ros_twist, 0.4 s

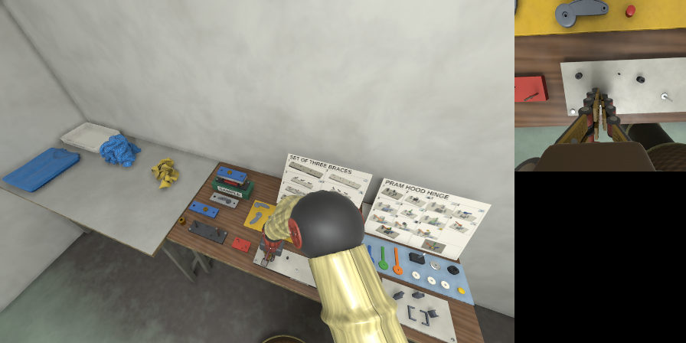R 333 396 39, 1 0 -100, 29 -96 0, 2. Base. Camera 38 246 975, 54 41 -73, 61 -79 0

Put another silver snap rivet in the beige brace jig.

twist: {linear: {x: -0.001, y: 0.000, z: 0.000}, angular: {x: 0.02, y: 0.01, z: 0.00}}
gripper: {position: 0.015}
cmd_vel: {linear: {x: 0.000, y: 0.000}, angular: {z: 0.000}}
